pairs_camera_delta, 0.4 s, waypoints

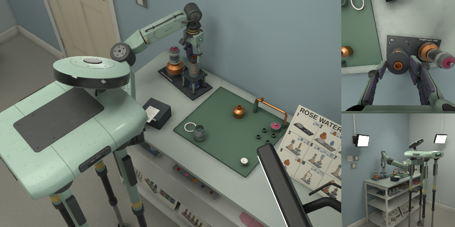R 114 -282 1877, 7 66 74, -68 -52 52, 56. Base. Camera 1442, -7 -66 -75

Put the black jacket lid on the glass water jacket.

position x=+1 y=+6 z=+7 rotation rx=-0.1 ry=+0.0 rz=+0.1 grip=-10 | base forward=+0 left=+0 turn_left=+0.0
